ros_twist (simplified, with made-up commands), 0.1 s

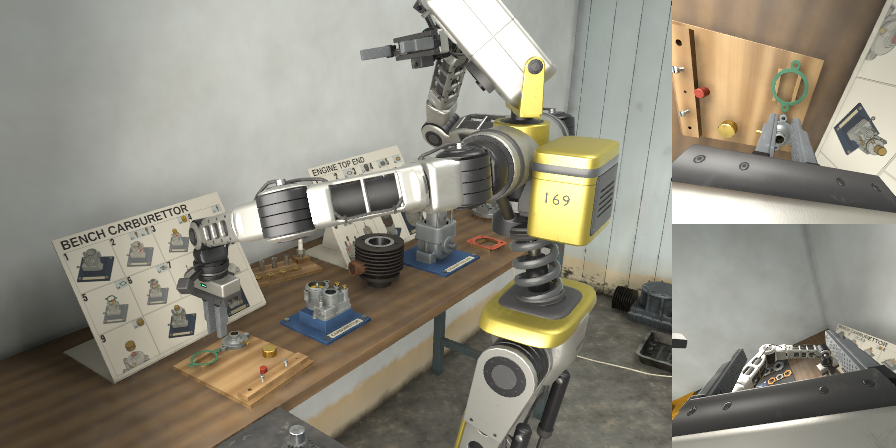R 294 82 1421, 27 96 -7, 95 -27 -15, 110. L 491 402 888, 1 0 -100, 100 0 1, 18. Base. Camera -371 1106 1482, 58 -75 -33, -79 -61 -2

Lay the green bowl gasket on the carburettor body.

right_twist: {linear: {x: 0.000, y: 0.000, z: 0.000}, angular: {x: 0.00, y: 0.00, z: 0.00}}
right_gripper: {position: 0.110}
left_twist: {linear: {x: 0.009, y: 0.007, z: -0.066}, angular: {x: 0.00, y: 0.00, z: 0.00}}
left_gripper: {position: 0.019}
cmd_vel: {linear: {x: 0.000, y: 0.000}, angular: {z: 0.00}}
